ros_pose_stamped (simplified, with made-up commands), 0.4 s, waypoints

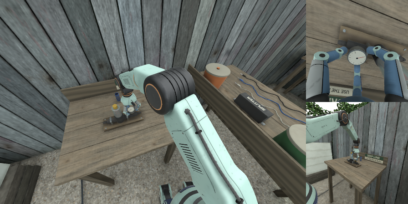R 517 306 97, 0 1 -100, -1 100 1, 55, tips 0 -36 147, 31 18 147, -30 18 147. Base. Camera 50 202 700, 65 -7 -76, -10 -99 0
pose: {position: {x: 0.5173, y: 0.3060, z: 0.0974}, orientation: {x: 0.005, y: -1.000, z: -0.004, w: 0.002}}
gripper: {position: 0.0550}
thumb: {thumb_x: 0.0000, thumb_y: -0.0356, thumb_z: 0.1467}
index: {index_x: 0.0310, index_y: 0.0178, index_z: 0.1467}
middle: {middle_x: -0.0303, middle_y: 0.0181, middle_z: 0.1467}
base: {forward: 0.0000, left: 0.0000, turn_left: 0.000}

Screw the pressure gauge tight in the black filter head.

pose: {position: {x: 0.5165, y: 0.3060, z: 0.0974}, orientation: {x: 0.445, y: -0.895, z: -0.004, w: 0.002}}
gripper: {position: 0.0448}
thumb: {thumb_x: 0.0000, thumb_y: -0.0306, thumb_z: 0.1467}
index: {index_x: 0.0260, index_y: 0.0148, index_z: 0.1467}
middle: {middle_x: -0.0263, middle_y: 0.0151, middle_z: 0.1467}
